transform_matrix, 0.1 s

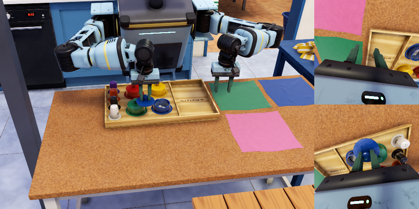R 466 -94 132, 1 0 -100, -6 -100 0, 21. L 456 241 133, 1 -1 -100, -14 -99 0, 44. Base. Camera 1544 -205 838, -81 12 -57, 15 99 0
right matrix: 0.998 -0.060 0.009 0.466 -0.060 -0.998 -0.004 -0.094 0.009 0.004 -1.000 0.132; gripper: 0.021
left matrix: 0.990 -0.144 0.007 0.456 -0.144 -0.990 -0.005 0.241 0.008 0.004 -1.000 0.133; gripper: 0.044
base: 0.000 0.000 0.000

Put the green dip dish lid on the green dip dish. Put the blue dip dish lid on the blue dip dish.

right matrix: 1.000 -0.021 0.011 0.441 -0.021 -1.000 0.000 -0.056 0.011 -0.001 -1.000 0.132; gripper: 0.014
left matrix: 0.994 -0.110 0.008 0.461 -0.110 -0.994 0.004 0.286 0.007 -0.005 -1.000 0.132
